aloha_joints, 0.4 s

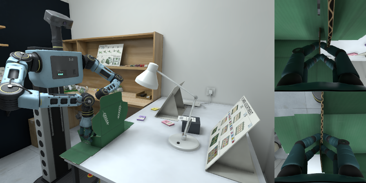R joints 56 36 -82 100 61 -82 -27, 424 -116 787, 0 0 -100, -2 100 0, 0, tips 19 -4 130, 19 10 130, -19 7 131, -19 -7 130. L joints 44 42 -84 118 9 -78 -5, 456 115 808, 63 2 -78, -3 100 0, 0, tips 18 5 130, 19 -7 130, -19 -4 129, -19 5 129. Torso joints 703. Base. Camera 1018 -640 1212, -48 85 -21, 87 49 1
[0.769, 0.732, -1.474, 2.059, 0.155, -1.357, -0.082, 0.00, 0.018, 0.005, 0.130, 0.019, -0.007, 0.130, -0.019, -0.004, 0.129, -0.019, 0.005, 0.129, 0.976, 0.629, -1.433, 1.747, 1.058, -1.438, -0.475, 0.00, 0.019, -0.004, 0.130, 0.019, 0.010, 0.130, -0.019, 0.007, 0.131, -0.019, -0.007, 0.130, 0.703, 0.000, 0.000, 0.000]

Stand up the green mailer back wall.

[0.769, 0.726, -1.475, 2.040, 0.171, -1.347, -0.090, 0.00, 0.019, -0.015, 0.118, 0.016, 0.025, 0.105, -0.019, 0.025, 0.108, -0.019, -0.024, 0.108, 0.963, 0.579, -1.442, 1.656, 1.046, -1.406, -0.506, 0.00, 0.019, 0.004, 0.126, 0.019, -0.003, 0.124, -0.019, -0.007, 0.124, -0.019, 0.006, 0.123, 0.702, 0.000, 0.000, 0.000]
